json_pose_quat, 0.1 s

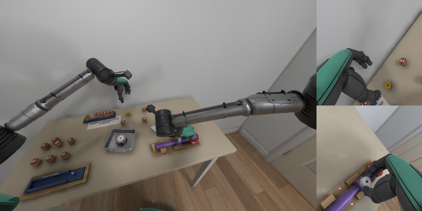R 429 -28 64, 0 0 -100, 72 -69 0, 16, tips 12 31 123, 23 64 126, 6 61 124, -10 43 56, -22 41 51. L 593 279 152, 0 1 -100, -100 -1 0, 63, tips 15 -8 125, 24 -85 125, 6 -86 126, -10 -40 66, -21 -39 59. Base. Camera 150 14 491, 75 13 -65, 16 -99 -2
{"right": {"position": [0.429, -0.028, 0.064], "rotation": [0.000, -0.920, -0.392, -0.003], "gripper": 0.016, "thumb": [0.012, 0.031, 0.123], "index": [0.023, 0.064, 0.126], "middle": [0.006, 0.061, 0.124], "ring": [-0.010, 0.043, 0.056], "little": [-0.022, 0.041, 0.051]}, "left": {"position": [0.593, 0.279, 0.152], "rotation": [0.003, -0.711, 0.703, 0.002], "gripper": 0.063, "thumb": [0.015, -0.008, 0.125], "index": [0.024, -0.085, 0.125], "middle": [0.006, -0.086, 0.126], "ring": [-0.010, -0.040, 0.066], "little": [-0.021, -0.039, 0.059]}, "base": [0.000, 0.000, 0.000]}

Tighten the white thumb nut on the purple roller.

{"right": {"position": [0.428, -0.027, 0.063], "rotation": [0.001, -0.928, -0.372, 0.002], "gripper": 0.001, "thumb": [0.024, 0.054, 0.114], "index": [0.020, 0.047, 0.119], "middle": [0.005, 0.052, 0.120], "little": [-0.021, 0.041, 0.051]}, "left": {"position": [0.592, 0.279, 0.152], "thumb": [0.015, -0.007, 0.125], "middle": [0.006, -0.085, 0.126]}}
